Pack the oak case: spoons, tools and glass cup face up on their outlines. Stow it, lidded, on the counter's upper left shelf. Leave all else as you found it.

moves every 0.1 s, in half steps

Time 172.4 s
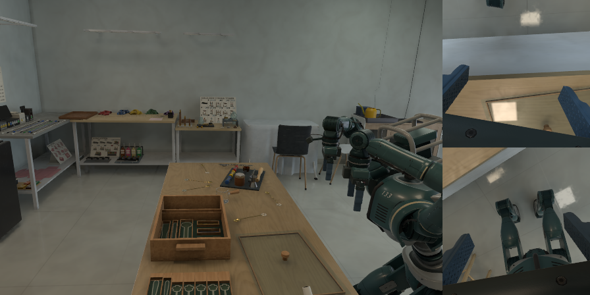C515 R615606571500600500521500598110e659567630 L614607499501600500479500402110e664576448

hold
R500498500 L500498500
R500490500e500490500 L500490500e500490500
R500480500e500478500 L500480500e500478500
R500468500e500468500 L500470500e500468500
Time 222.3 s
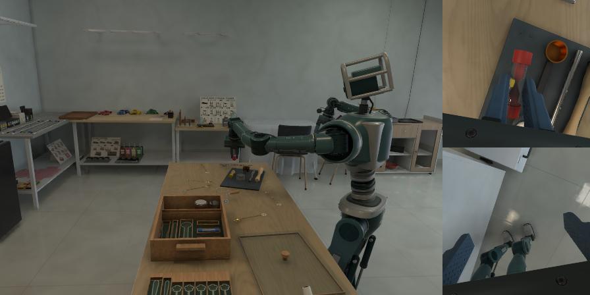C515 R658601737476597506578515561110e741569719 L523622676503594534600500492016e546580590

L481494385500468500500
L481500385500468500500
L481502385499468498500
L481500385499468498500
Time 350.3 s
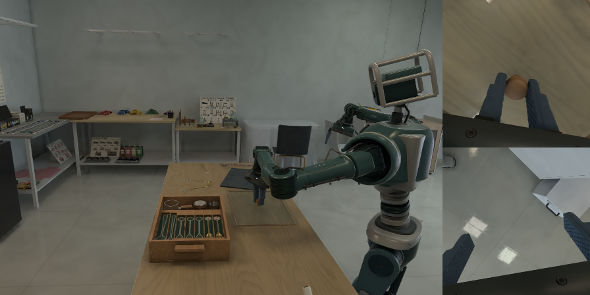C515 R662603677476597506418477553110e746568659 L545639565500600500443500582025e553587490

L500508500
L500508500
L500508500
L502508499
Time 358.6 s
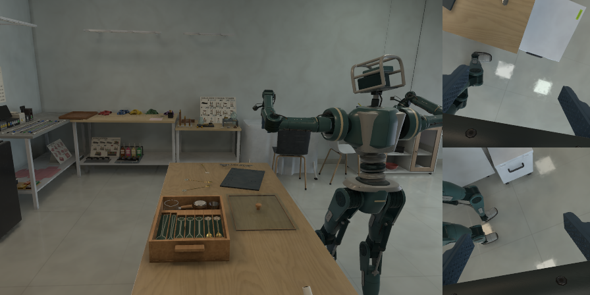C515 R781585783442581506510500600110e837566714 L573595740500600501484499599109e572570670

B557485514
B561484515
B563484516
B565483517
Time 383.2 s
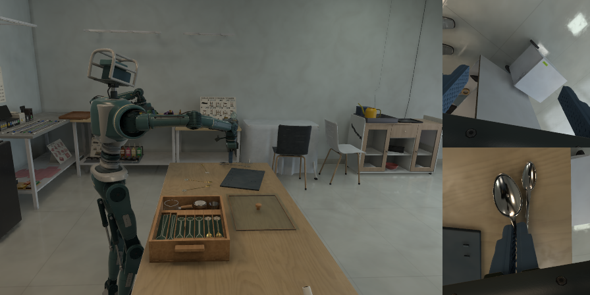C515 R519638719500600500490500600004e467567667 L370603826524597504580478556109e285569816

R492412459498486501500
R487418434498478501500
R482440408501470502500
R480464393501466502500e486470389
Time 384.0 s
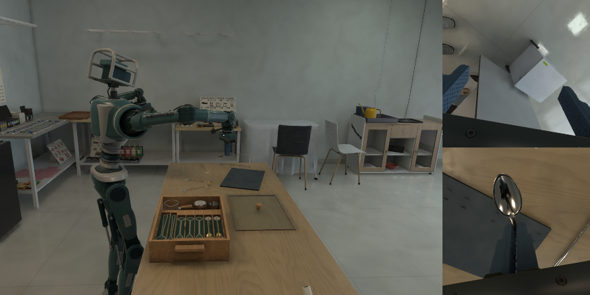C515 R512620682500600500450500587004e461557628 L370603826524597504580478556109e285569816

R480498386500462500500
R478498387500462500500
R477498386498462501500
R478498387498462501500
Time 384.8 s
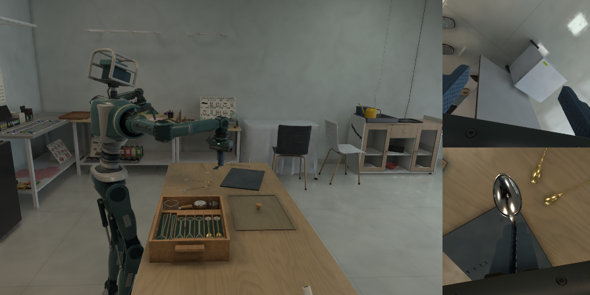C515 R503619634501600501412500547004e439570595 L370602826524597504580478556109e285569816

R480498386498462501500
R480500386498462501500e452540472
R480498386498460501500
R480498386498460501500
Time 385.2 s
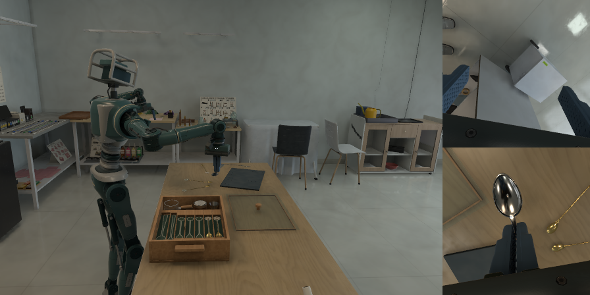C515 R499619610500600500402500521004e428578588 L370603826524597504580478556109e285569816

R479498385498462501500
R479500385498462501500
R480498386500462500500e476518492
R480498386500462500500
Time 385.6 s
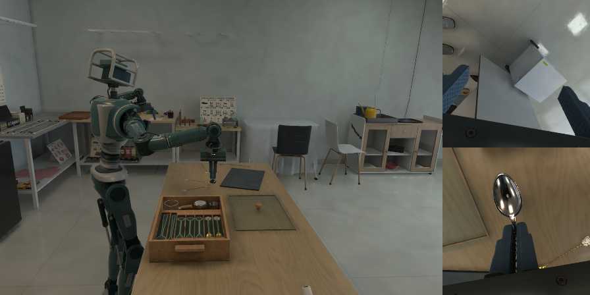C515 R494619585500600501400500493004e421582585 L370602826524597504580478556109e285569816

R481498395498464501500
R483498406497466499500
R491498432497476499500
R495498456498484501500
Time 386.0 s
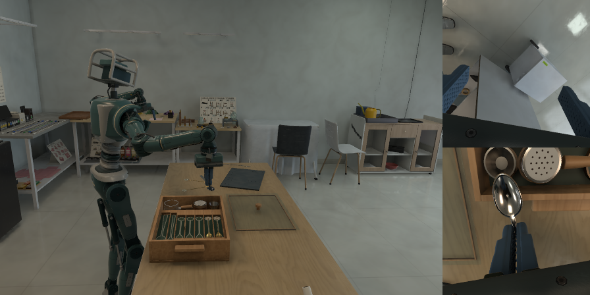C515 R490619566500600501404500471004e420582585 L370602825524597504580478556109e285569816

R499498481
hold
R500500500499500498500
hold
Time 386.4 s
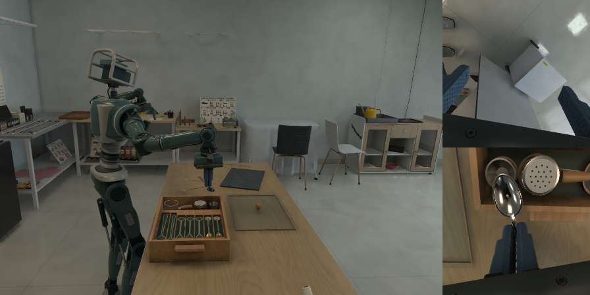C515 R490619564500600500405500468004e420581585 L370602826524597504580478556109e285569816

hold
hold
B498497496
B496490490
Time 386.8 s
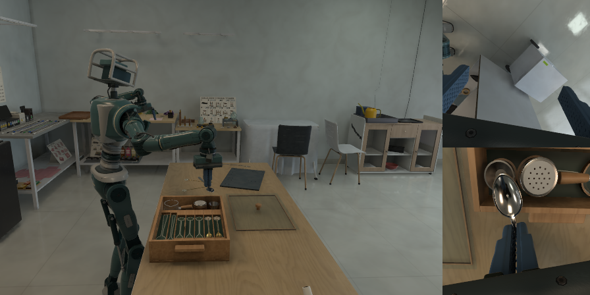C515 R489618562500600500405500469004e420581584 L371603825524597503580478555109e285569816

B493483483
B490477476
B488472471
B486468467
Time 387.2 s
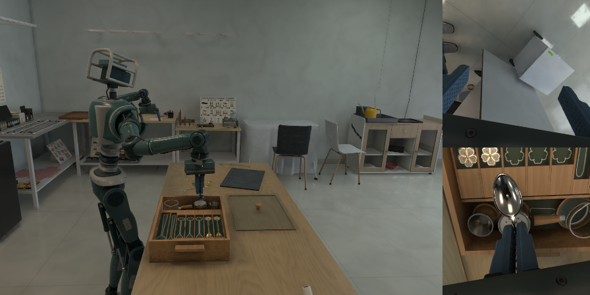C515 R481619541500600500403500476004e414581570 L382603812524597502584478549109e295569810

B485466465
B484465463
R500500500 B485466465
B486468467
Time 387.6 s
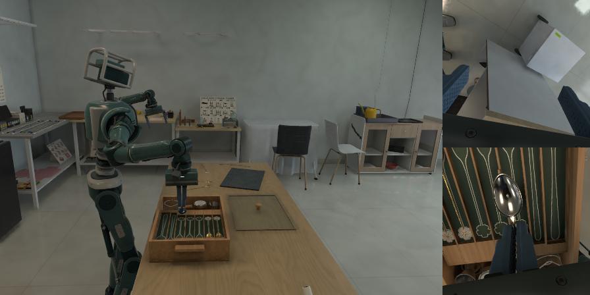C515 R467619512500600500401500486004e403581548 L397602791524597499589478540109e310569800

B487472471
B490477476
B493483482
B496490489
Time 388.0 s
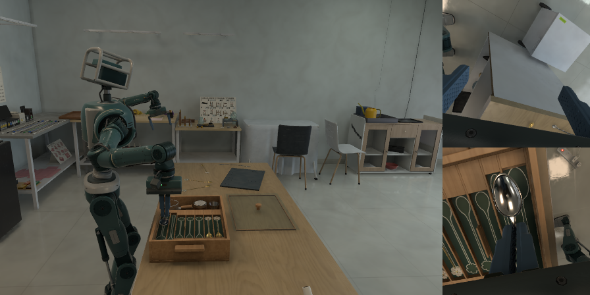C515 R457619495500600500400500493004e394581534 L405602778524597498591478534109e319569791

hold
hold
hold
hold
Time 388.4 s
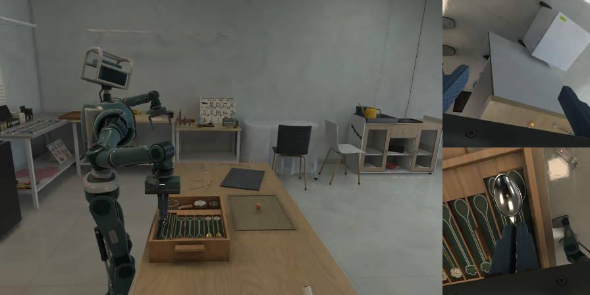C515 R456619495500600500400500493004e393581533 L405603778524597497591478534109e320569791

hold
hold
hold
R496510501
R491524501500502500500
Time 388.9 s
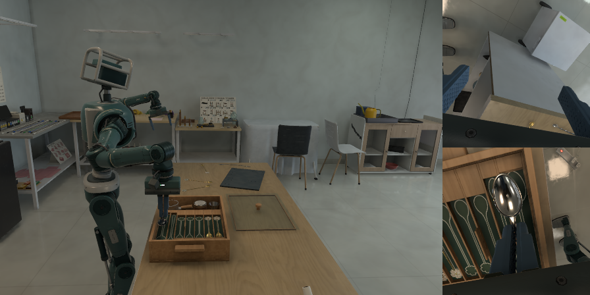C515 R456619495500600500400500493004e393581532 L405603778524597498591478534109e320569790

R491542501
R494554502
R497550502
R498534501
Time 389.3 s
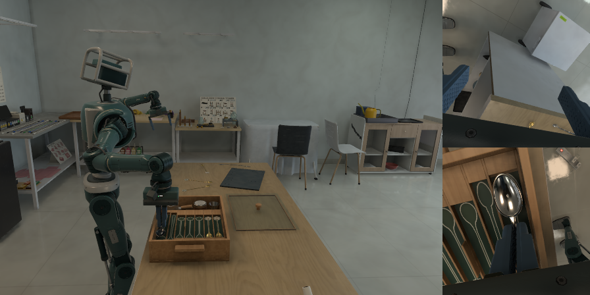C515 R454629495500600500400500494004e390583532 L405602778524597498591478534109e320569790

R500516500
hold
hold
hold
R500504500
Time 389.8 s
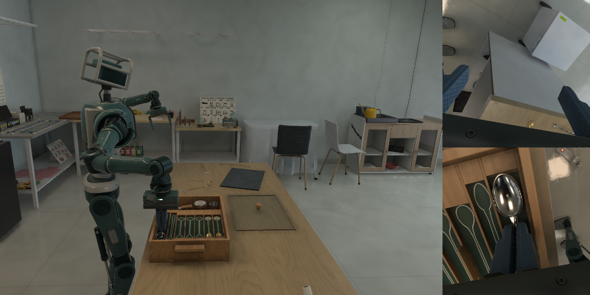C515 R454631495500600500400500494004e389584532 L405602778524597498591478534109e320569790

R500510500e501508502
R500512500
R500512500500502500510
R500508500500502500506
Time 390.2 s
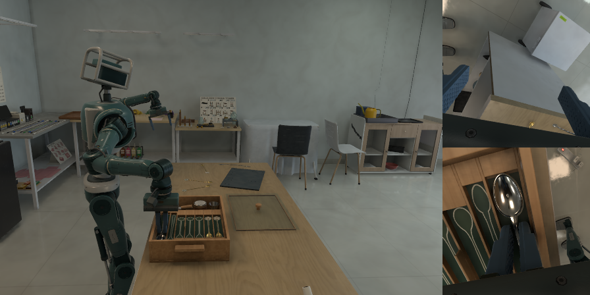C515 R455634495500600500400500494011e389585533 L405602778524597498591478534109e320569790

R500500500
R500486500
R501470502
R503444512500504500500
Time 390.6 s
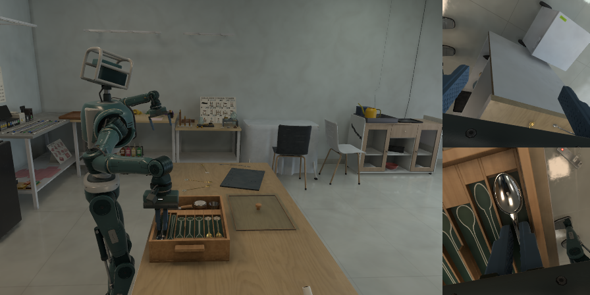C515 R455630495500600500400500495010e390584532 L405602778524597498591478534109e320569790

R506424527500510500500
R509436561503524501500
R513460592504540499540e479488497
R515484610504548499540e475478495
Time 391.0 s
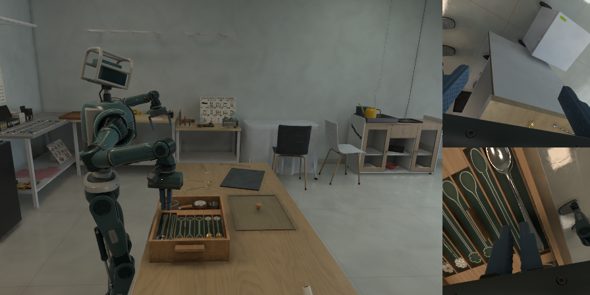C515 R457618509501600501401501516014e388582532 L405603778524597498591478534109e320569790

R516496619504550499540e482472495
R519502622504550499536
R518504620506550498500
R518504620505550497500
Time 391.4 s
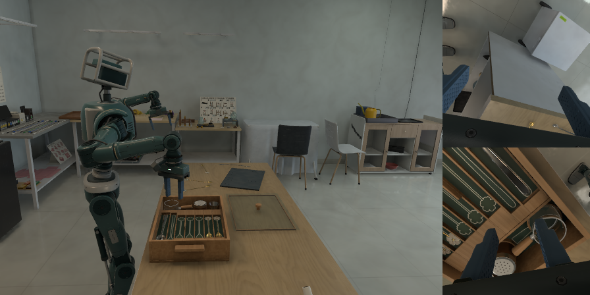C515 R461618534502600503413500549050e386578531 L405602778524597498591478534109e320569790

R518504620505550497500
R519504622505550497500e528500503
R519504619505552497500
R519502619503552498500
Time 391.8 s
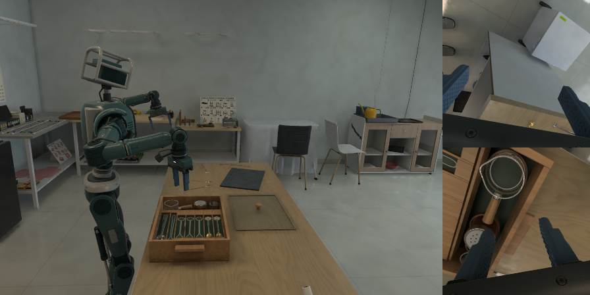C515 R464618559506600503437501577055e391577532 L405602778524597498591478534109e320569790

R518502618503550498500
R518502618503550498500
R519502615502550496500
R519502615502550496500
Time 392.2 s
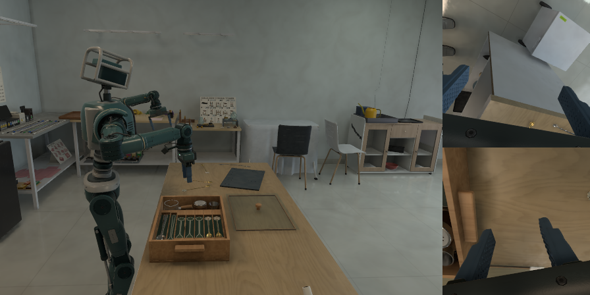C515 R468618583509600502468501595055e404573534 L405602778524597498591478534109e320569790

R519502615502550496500
R519502615502552496500
R519502615502552496500
R519502615502550496500
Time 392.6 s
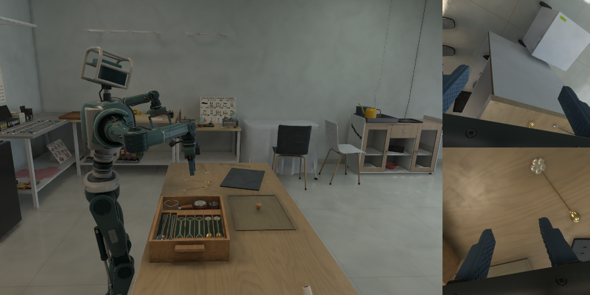C515 R472619608511599499504500600055e423568543 L405602778524597498591478534109e320569790

R519502615499550496500e597472577
R518500613499550496500
R518500613499552496500
R518502613499550496500
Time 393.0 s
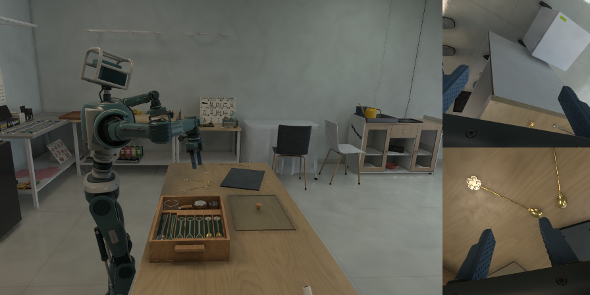C515 R476619632513599494539501592055e443562561 L405602778524597498591478534109e320569790

R518502613499550496500
R518502613498550497500
R516500614498550497500e546482623
R516500614498550497500e533478625
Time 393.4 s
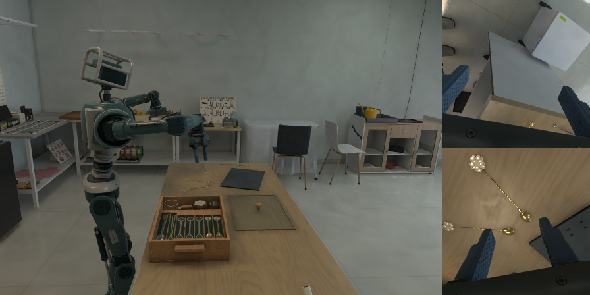C515 R479619656512599487569501572055e456560587 L405602778524597498591478534109e320569790

R519500615499550496500e522486627
R519502615498550497500e511498629
R516502614498548497500
R513502607498546497500
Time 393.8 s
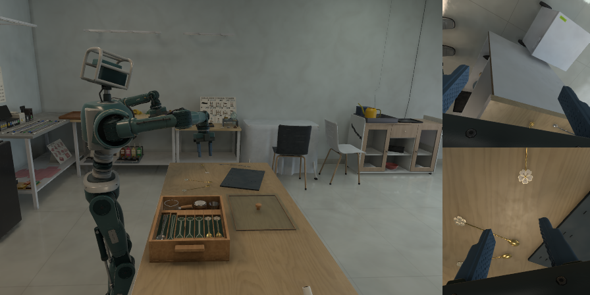C515 R483620680508598482590501543055e458558615 L405602778524597498591478534109e320569790

R513500595498540497500
R509500568499530498500
R507502543499518498500
R505500518
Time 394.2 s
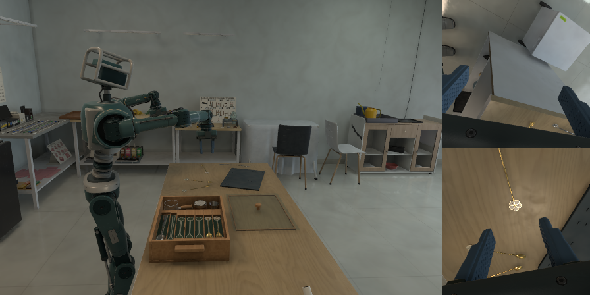C515 R484620693505598479597500524055e455561634 L405603778524597498591478534109e320569790

R503500505502502499500
R502500499
R500500500500500500500
R500500500
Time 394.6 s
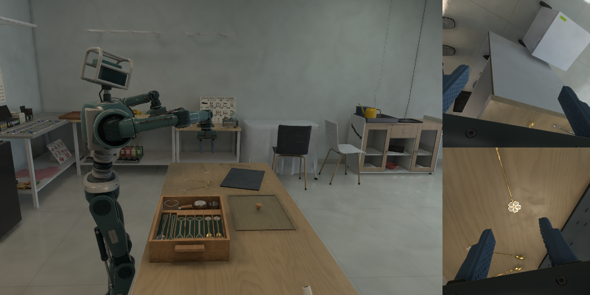C515 R484620694505598480597500524055e454561635 L405602778524597498591478534109e320569790

hold
R500502500500500500465
R498508504503500501500
R495520511506500501500
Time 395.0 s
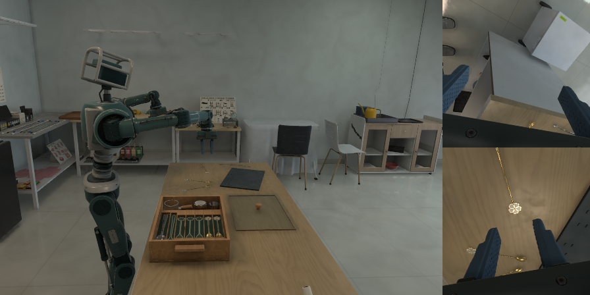C515 R484621694505598481597500524036e455561635 L405602778524597498591478534109e320569790

R492538520511500502500
R488556529517498503500
R487566538521498506500
R485570539521498506500
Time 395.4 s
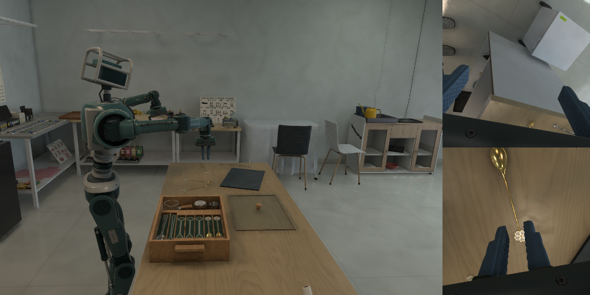C515 R482633701502600492597500525020e455568635 L405602778524597498591478534109e320569790

R488568532517498503500
R491562523512500504500
R495548511507500503500
R498532504
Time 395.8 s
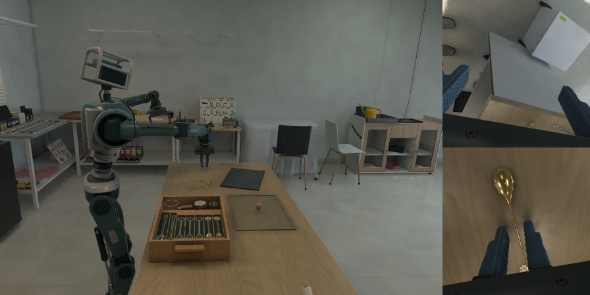C515 R480644705500600500597500525020e455576635 L405602778524597498591478534109e320569790

R498518501
R500512500
R500508500
hold
hold
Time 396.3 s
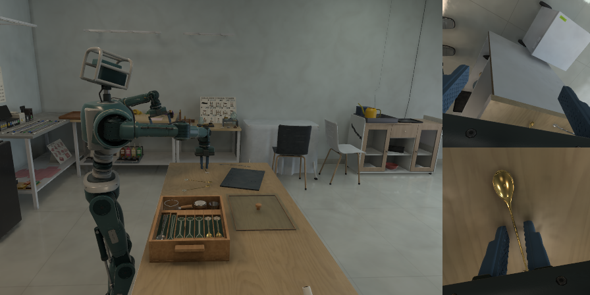C515 R480646705500600500597500525020e455577636 L405602778524597498591478534109e320569790

R500504500500500500480
hold
hold
hold
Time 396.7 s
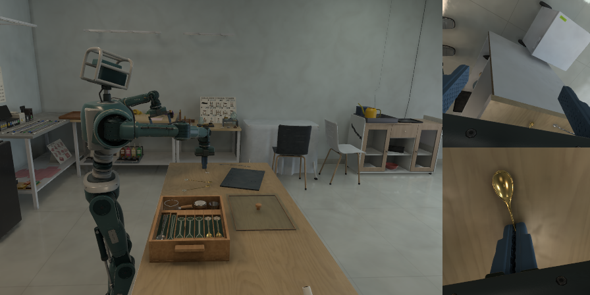C515 R480646705500600500597500525002e455577635 L405602778524597498591478534109e320569790

hold
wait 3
R500490500
R499474498
R501444494500498500500
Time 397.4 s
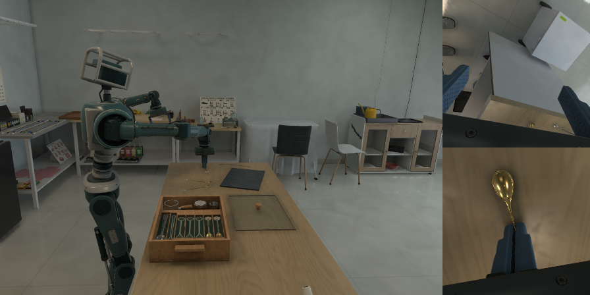C515 R480644705500600500597500525001e455576635 L405603778524597498591478534109e320569790

R499422484500494500500
R499412462500484500500
R497418437500474500500
R495438412498464501500
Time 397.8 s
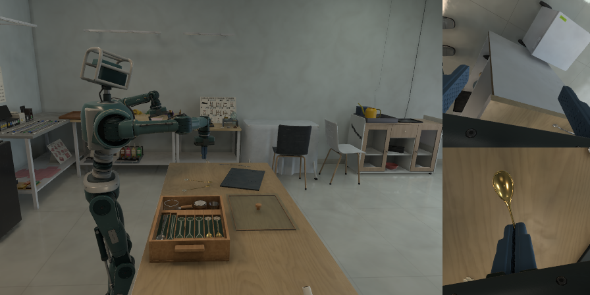C515 R480627697500600500593499536001e458566625 L405603778524597497591478534109e320569790

R493460399498458501500
R492480390499454503500
R491494386501452502500
R492500383500452500500
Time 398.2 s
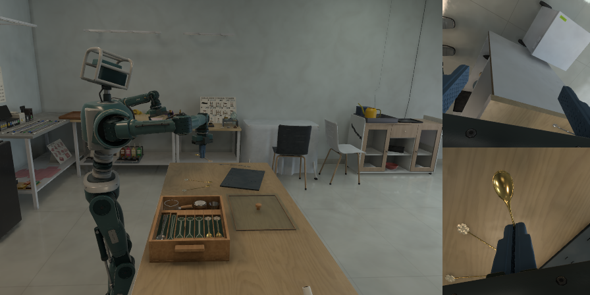C515 R478622675500600500577500564001e459563602 L405603778524597497591478534109e320569790

R493500385498452501500
R494500386498452501500
R491500386498452501500
R491500386498452501500
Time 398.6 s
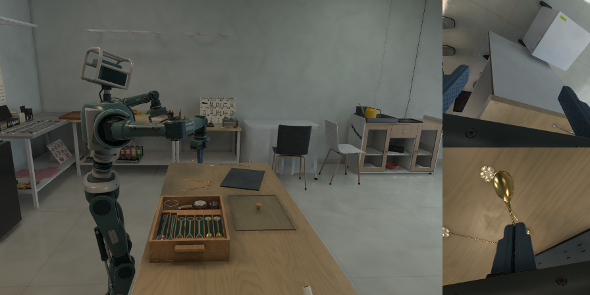C515 R477622651500600500551500586001e454564579 L405603778524597497591478534109e320569790

R491500386498450501500e449502402
R492500387501452502500e442504406
R492498387501452502500e438506414 Le500500500
R494498386498452501500
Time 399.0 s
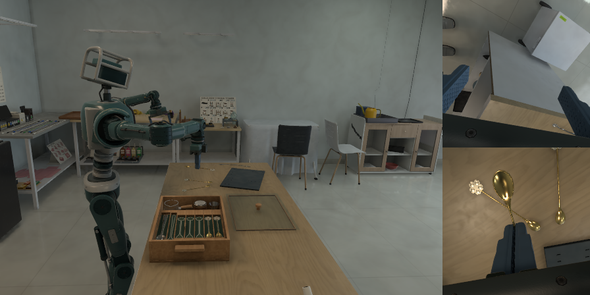C515 R475621627500600501518499598001e442565559 L405602778524597498591478534109e320569790

R492500387498452501500
R492498387500452500500
R494500386500452500500
R494498386500450500500
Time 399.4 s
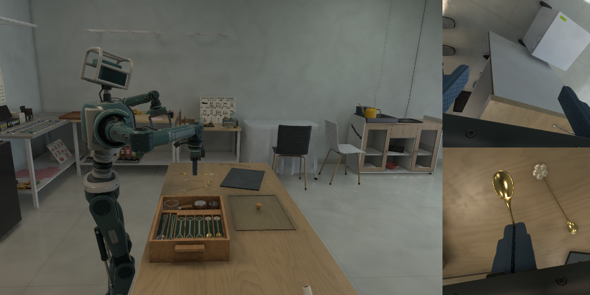C515 R474621603500600501483500599001e426568545 L405602778524597497591478534109e320569790

R494500386498450501500
R492500387498452501500
R492498387500452500500
R492498387500450500500
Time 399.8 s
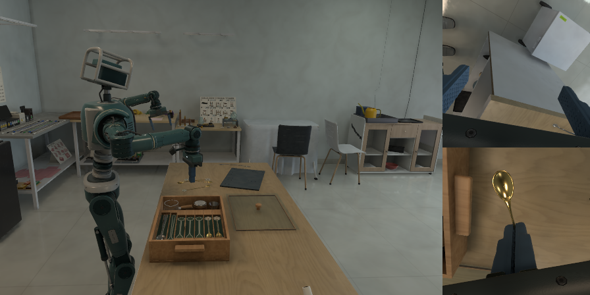C515 R472621579500600500451499587001e410571536 L405602778524597497591478534109e320569790

R493500385499450498500
R494500386499452498500e449516488
R494498386498452501500
R494498386498450501500
